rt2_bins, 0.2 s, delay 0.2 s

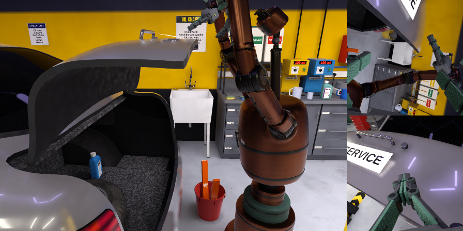R 526 -146 1633, 76 41 -51, 52 -85 9, 0. L 403 123 1640, 30 -84 -45, -8 -49 87, 138. Camera 580 1313 1563, 3 -95 -31, -100 -3 0

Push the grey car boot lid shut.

0 162 123 121 132 131 109 255 128 128 128 128 128 128 0
